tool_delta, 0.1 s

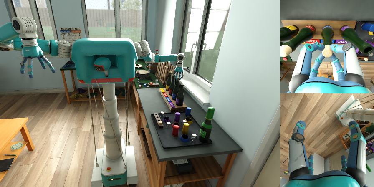R -514 246 742, 0 100 0, 99 0 14, 126, tips 0 -73 123, 72 0 123, 0 72 123, -72 0 123. L 381 521 1411, 1 100 2, 81 0 -59, 21, tips 0 18 121, 17 0 120, 0 -16 120, -17 0 120. Base. Camera 793, 1 44 90, 100 -2 0

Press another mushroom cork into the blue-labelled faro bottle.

R501504499500500500500t500500500i500500500m500500500r500500500 L500500513501498500485t500485492i478500487m500522486r521500487 B500500500
